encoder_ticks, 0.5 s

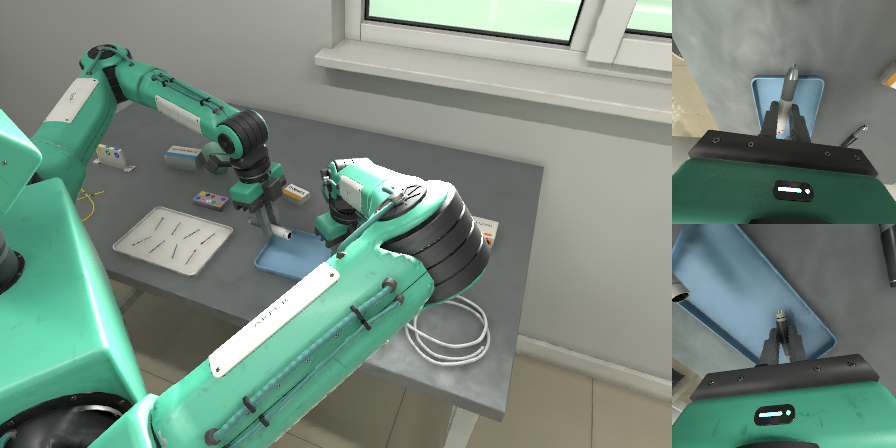R joints 112 0 -121 85 -58 55 -24, 563 117 33, -2 15 -99, 100 8 -1, 15. L joints 105 60 -102 130 95 -76 8, 456 219 82, 9 -15 -98, 88 48 0, 17. Torso joints 501. Camera 201 -471 718, 39 65 -66, 85 -52 -1
3320,2045,668,3016,1383,2676,1772,15,3245,2726,883,3522,3124,1184,2137,17,501

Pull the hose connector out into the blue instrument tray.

3310,2041,658,3020,1368,2659,1782,0,3245,2725,883,3523,3122,1183,2139,0,501
